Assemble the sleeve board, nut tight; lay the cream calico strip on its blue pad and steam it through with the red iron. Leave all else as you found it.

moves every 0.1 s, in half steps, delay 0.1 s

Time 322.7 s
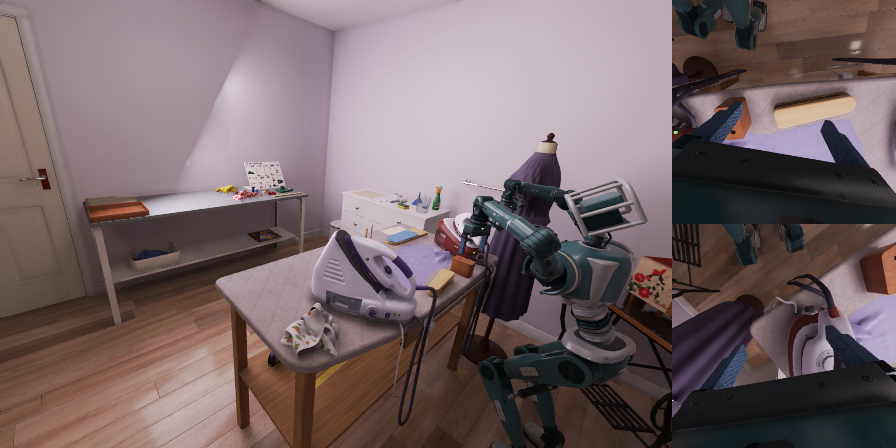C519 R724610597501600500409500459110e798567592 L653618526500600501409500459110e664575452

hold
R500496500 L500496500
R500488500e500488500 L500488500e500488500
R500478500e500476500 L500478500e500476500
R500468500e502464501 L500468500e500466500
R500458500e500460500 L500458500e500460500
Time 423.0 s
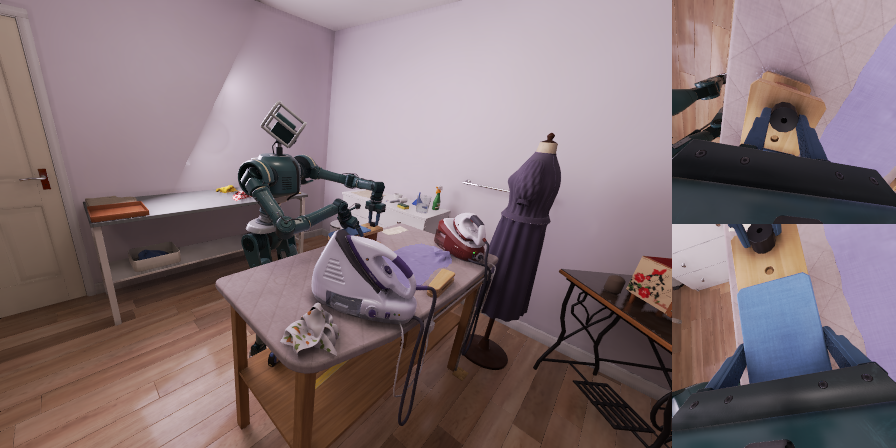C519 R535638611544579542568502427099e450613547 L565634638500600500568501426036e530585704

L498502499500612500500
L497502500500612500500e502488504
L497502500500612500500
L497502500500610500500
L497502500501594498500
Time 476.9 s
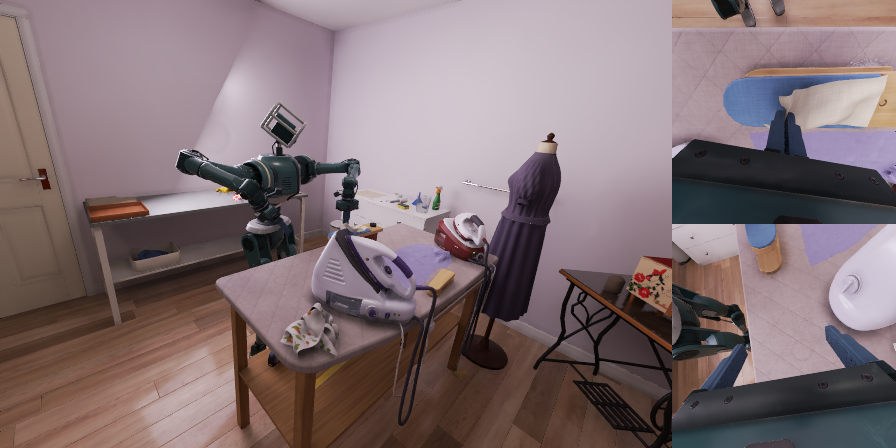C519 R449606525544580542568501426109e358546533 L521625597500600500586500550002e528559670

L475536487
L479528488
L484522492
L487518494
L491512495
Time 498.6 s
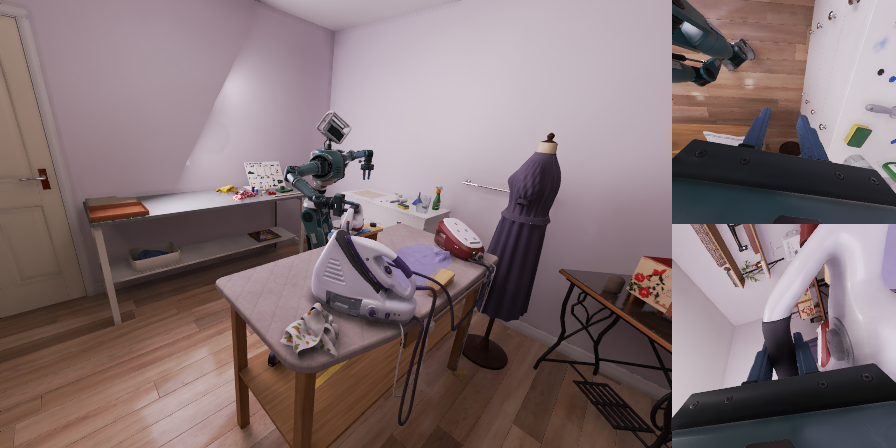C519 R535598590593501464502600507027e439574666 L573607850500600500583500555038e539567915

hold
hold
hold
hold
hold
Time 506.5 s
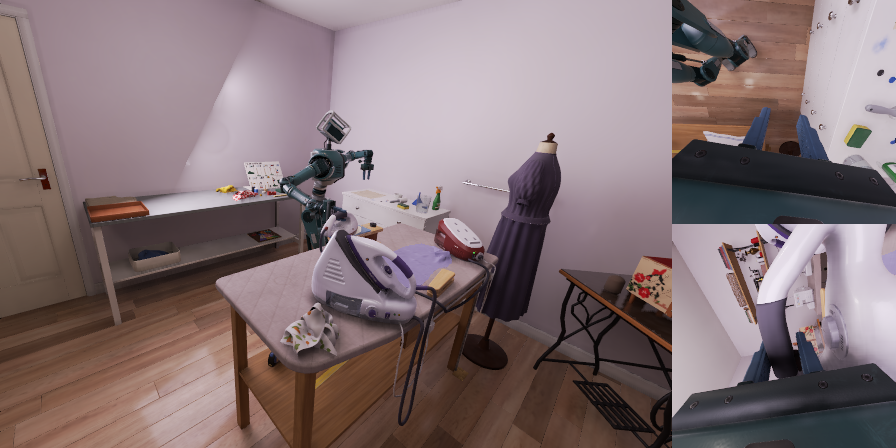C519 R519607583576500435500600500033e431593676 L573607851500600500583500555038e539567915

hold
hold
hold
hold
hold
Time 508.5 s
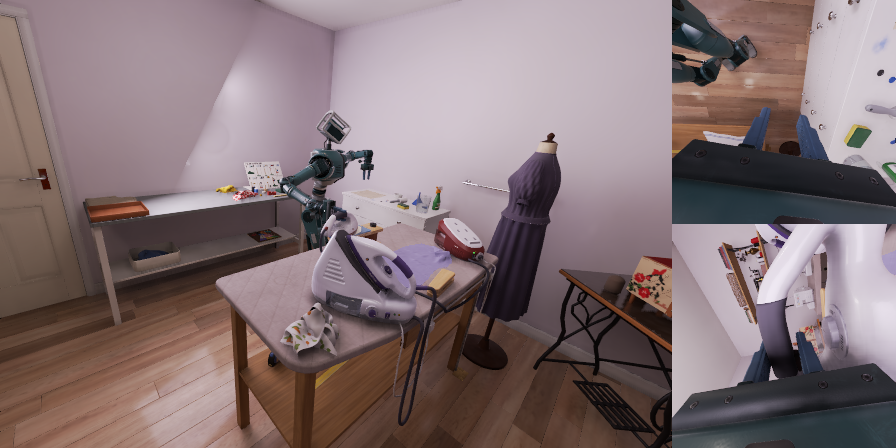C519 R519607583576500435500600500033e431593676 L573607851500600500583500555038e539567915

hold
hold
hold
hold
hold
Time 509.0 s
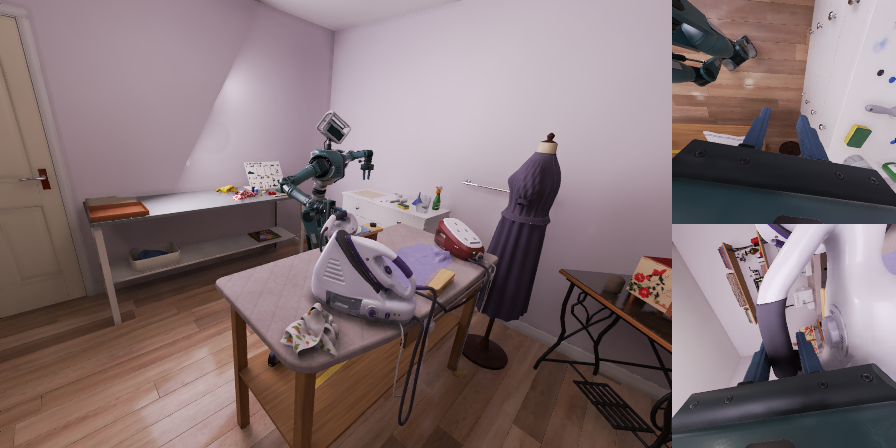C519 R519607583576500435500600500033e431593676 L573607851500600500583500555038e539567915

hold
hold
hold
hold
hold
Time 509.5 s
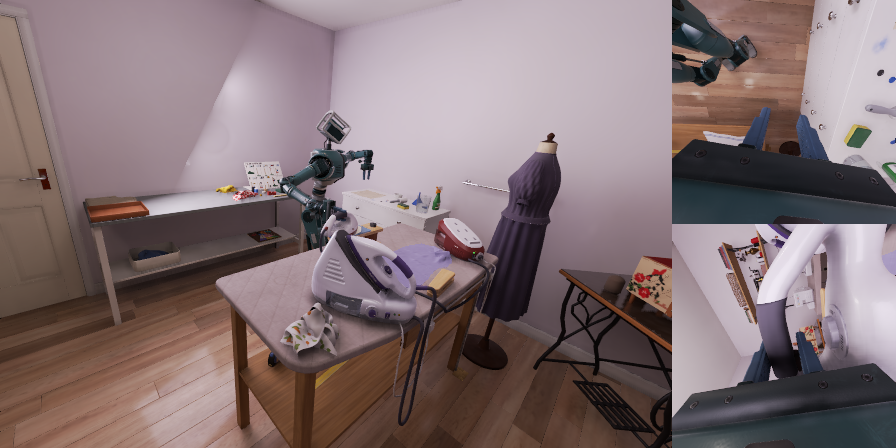C519 R519607583576500435500600500033e431593676 L573607851500600500583500555038e539567915

hold
hold
hold
hold
hold
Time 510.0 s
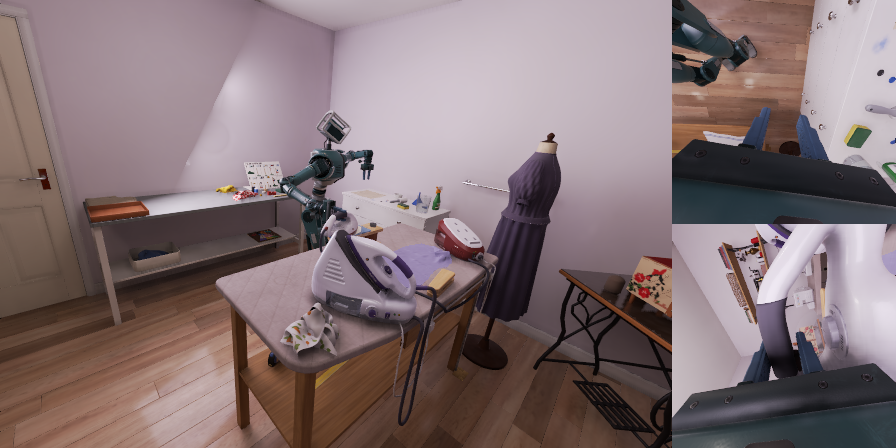C519 R519607583576500435500600500033e431593676 L573607851500600500583500555038e539567915

hold
R500498500
R500484500
R503466503
R508448509
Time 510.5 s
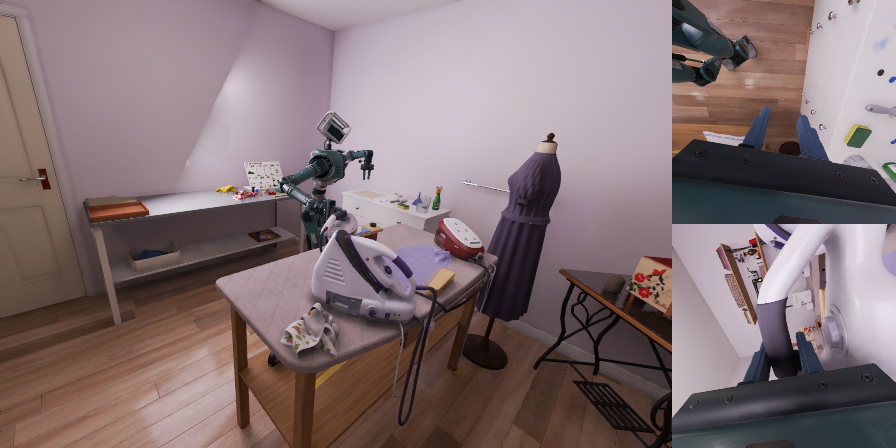C519 R519605582576502435498600501033e430591676 L573607850500600500583500555038e539567915

R524452525
R535468539
R541482547
R544490550500500497500
R540504546
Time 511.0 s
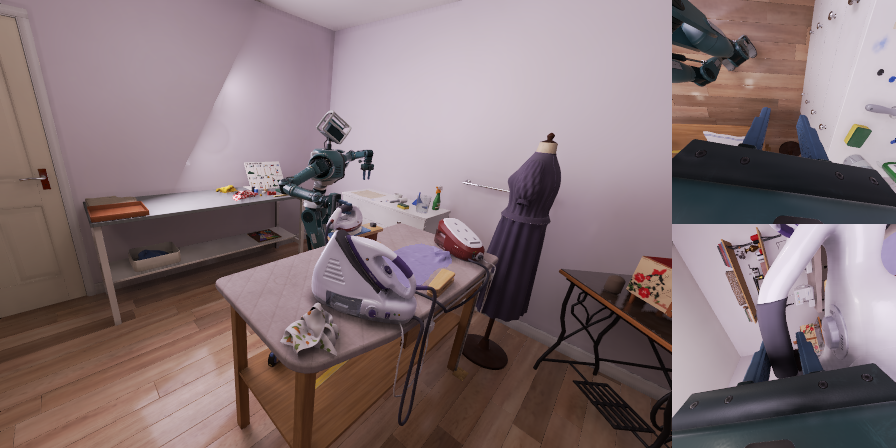C519 R526599590576501435499600501033e430595678 L573607850500600500583500555038e539567915

R532512537
R524522528
R519524521
R514522514
R510518510
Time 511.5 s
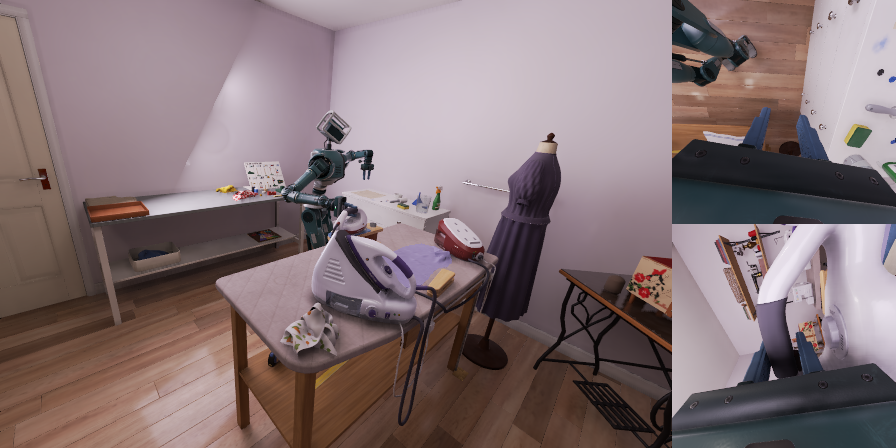C519 R534605598576501435500600500033e434609682 L573607850500600500583500555038e539567915

R503512505
R500510503
R500510503
hold
hold
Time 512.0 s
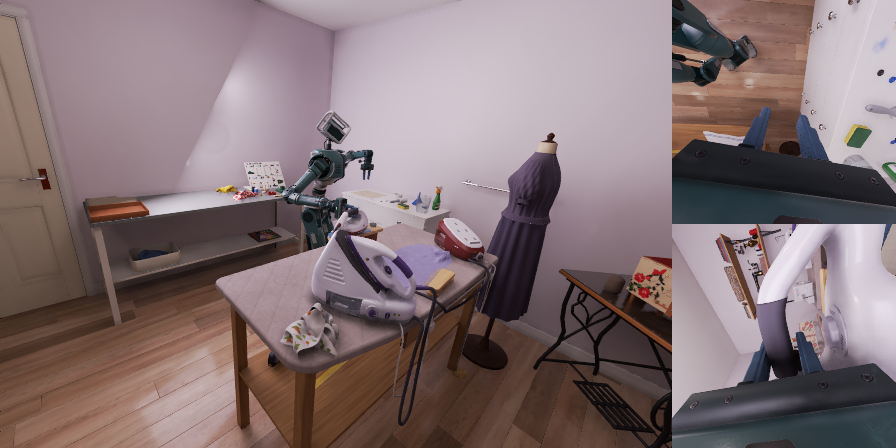C519 R534606599576499435500600499033e436611683 L573607851500600500583500555038e539567915

hold
hold
hold
hold
hold
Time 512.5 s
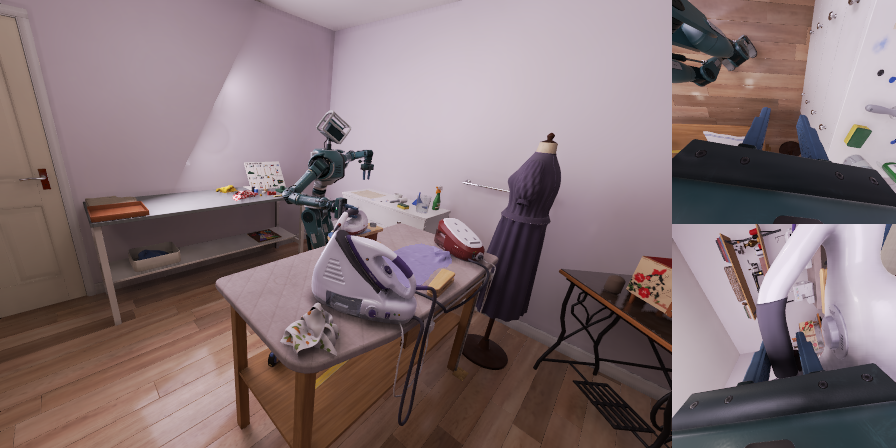C519 R534606599576499435500600499033e436611683 L573607851500600500583500555038e539567915

hold
hold
hold
hold
hold
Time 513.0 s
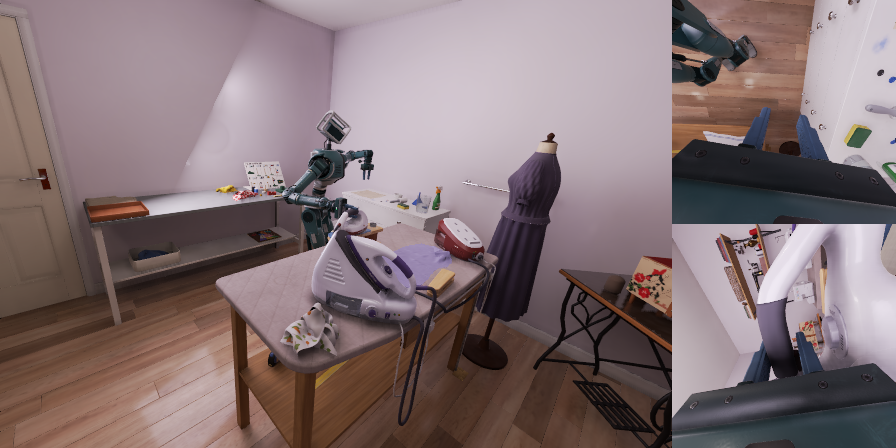C519 R534606599576499435500600499033e436611683 L573607851500600500583500555038e539567915

hold
hold
hold
hold
hold
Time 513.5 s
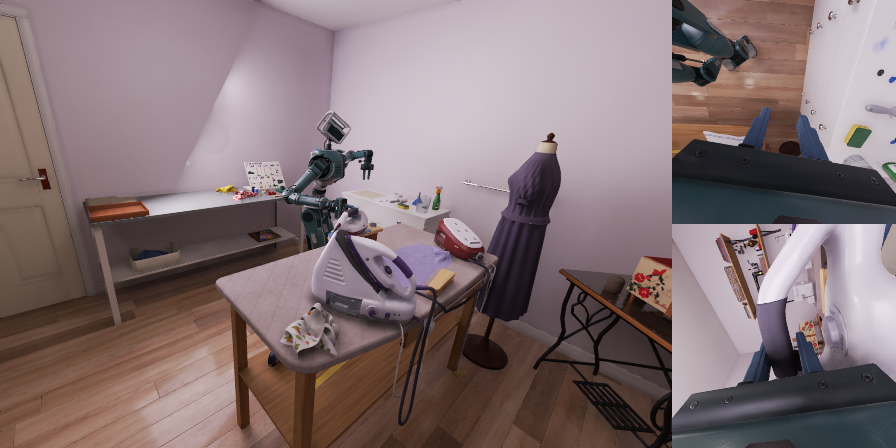C519 R534606599576499435500600499033e436611683 L573607851500600500583500555038e539567915

hold
hold
hold
hold
hold
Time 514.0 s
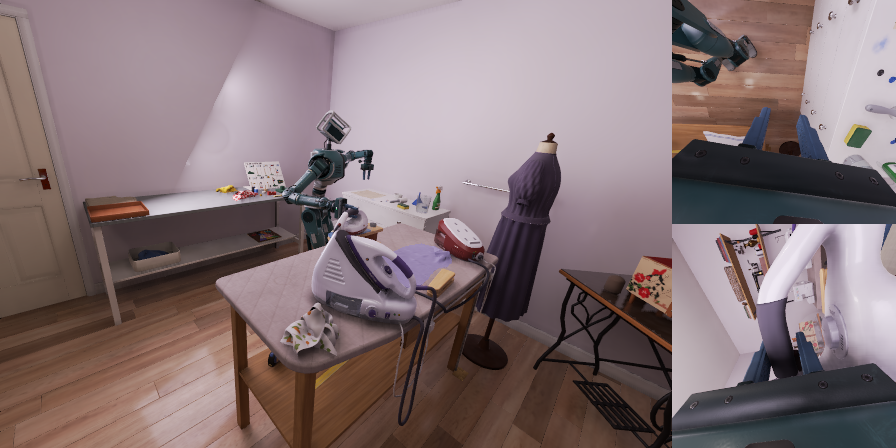C519 R534606599576499435500600499033e436611683 L573607851500600500583500555038e539567915

hold
hold
hold
hold
hold
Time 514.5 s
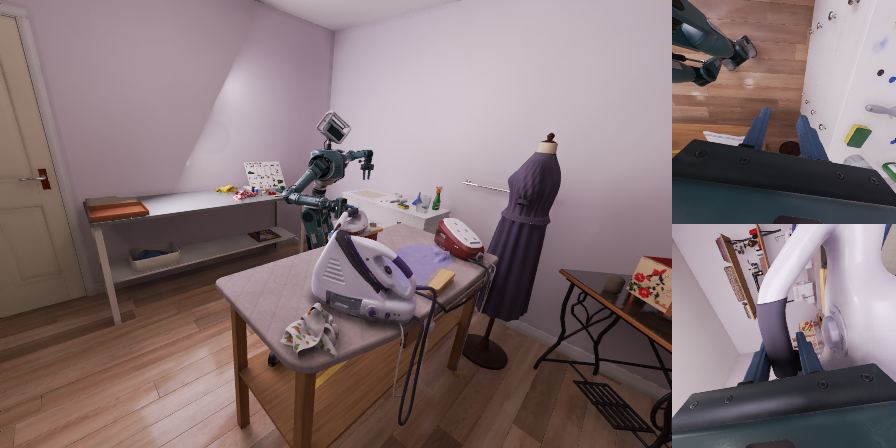C519 R534606599576499435500600499033e436611683 L573607851500600500583500555038e539567915

hold
hold
hold
hold
hold
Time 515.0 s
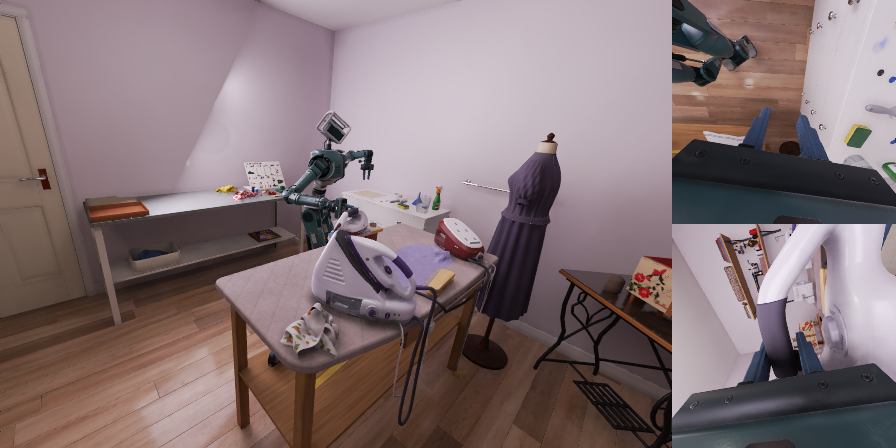C519 R534606599576499435500600499033e436611683 L573607851500600500583500555038e539567915

hold
hold
hold
hold
hold
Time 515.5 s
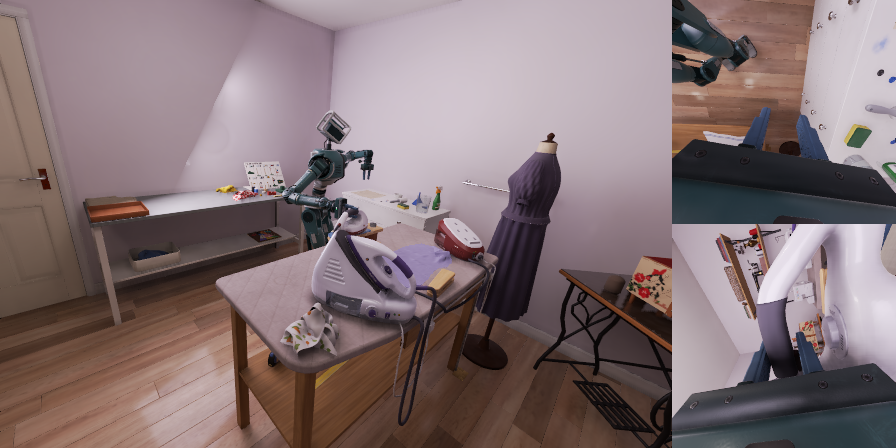C519 R534606599576499435500600499033e436611683 L573607851500600500583500555038e539567915

hold
hold
hold
hold
hold
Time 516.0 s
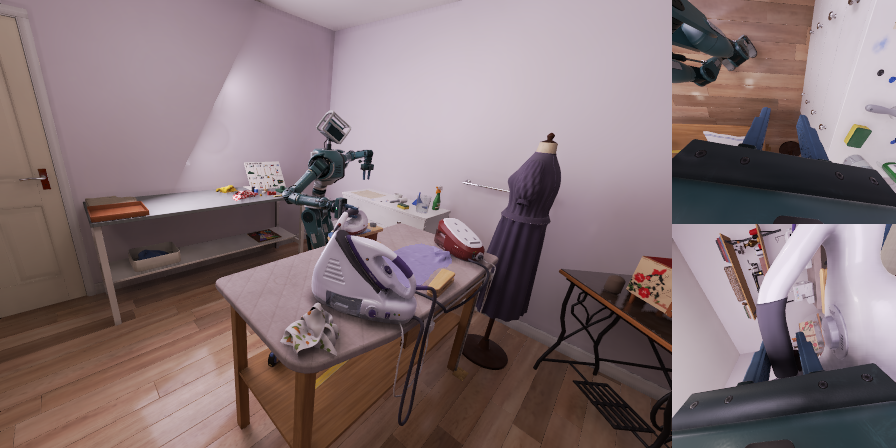C519 R534606599576499435500600499033e436611683 L573607851500600500583500555038e539567915

R500496500500500500500
hold
hold
hold
hold
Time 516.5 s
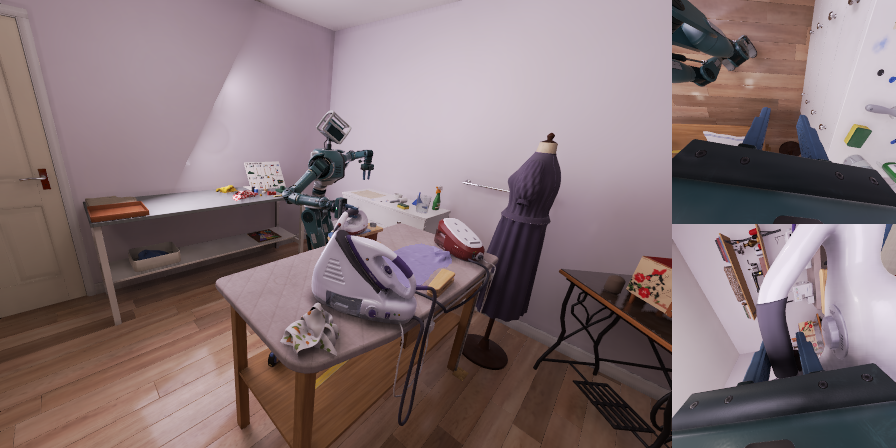C519 R534606599576499435500600499033e436611683 L573607850500600500583500555038e539567915

hold
hold
hold
hold
R499502502500500500519
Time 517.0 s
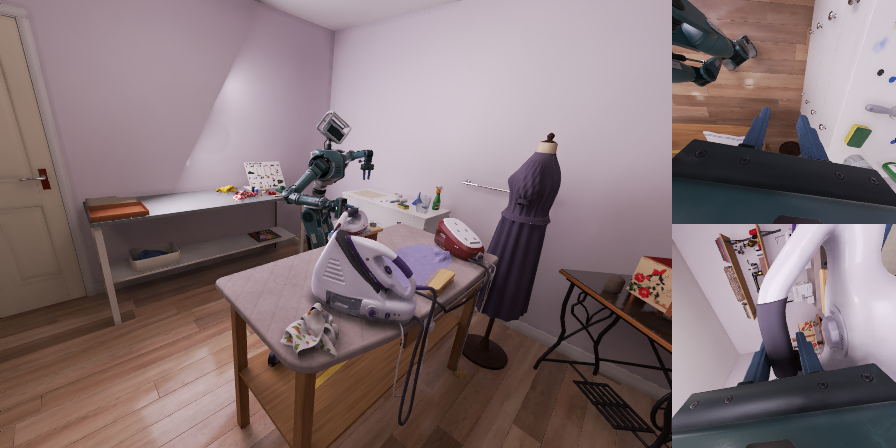C519 R534606599576500435500600499033e436611683 L573607850500600500583500555038e539567915

R499510502503500500500
R500512500
hold
R498506499
hold
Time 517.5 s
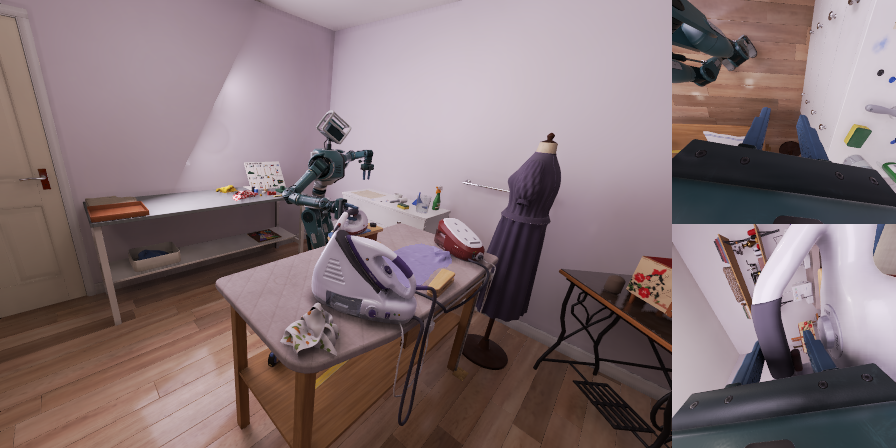C519 R535608599576500435500600500052e436611683 L573607851500600500583500555038e539567915

hold
R498500499
R497498495
R494498492
R492498488
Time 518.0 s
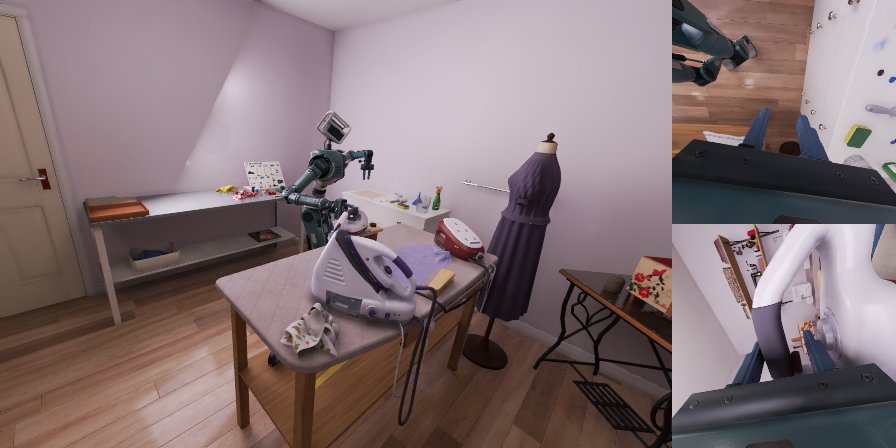C519 R534608598576500435500600500052e436611683 L573607851500600500583500555038e539567915

R490498487
R492496488
R492498488
R495498491
hold
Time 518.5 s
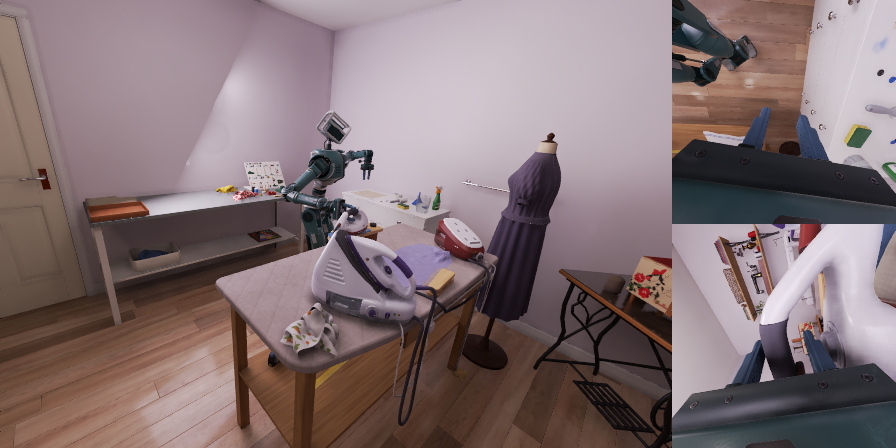C519 R532607595576500435500600500052e434607681 L573607851500600500583500555038e539567915

R500500500
R500500500500500500460
R500500500500500500460
R500500500500500500460
R500500500500500500460
